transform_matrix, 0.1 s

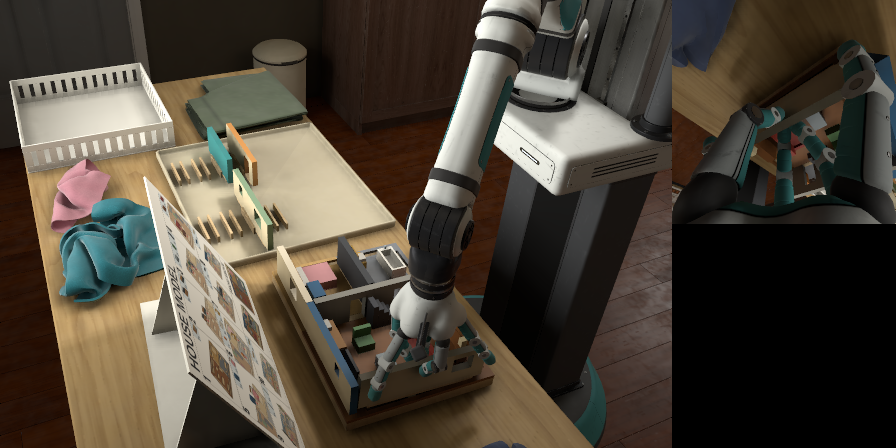R 500 371 90, -1 2 -100, -3 -100 -2, 8, tips 0 -12 147, 89 -29 145, 7 10 147, -7 10 146, -98 -32 141. Base. Camera 920 954 867, -34 -73 -60, -92 40 3
matrix: 1.000 -0.026 -0.009 0.500 -0.025 -1.000 0.016 0.371 -0.010 -0.015 -1.000 0.090; gripper: 0.008; thumb: 0.000 -0.012 0.147; index: 0.089 -0.029 0.145; middle: 0.007 0.010 0.147; ring: -0.007 0.010 0.146; little: -0.098 -0.032 0.141
base: 0.000 0.000 0.000

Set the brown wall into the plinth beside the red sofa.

matrix: 0.999 -0.026 -0.024 0.499 -0.025 -0.999 0.022 0.372 -0.025 -0.021 -0.999 0.089; gripper: 0.000; thumb: 0.001 0.006 0.136; index: 0.090 -0.029 0.145; middle: 0.002 -0.004 0.139; ring: -0.002 -0.002 0.139; little: -0.099 -0.033 0.141
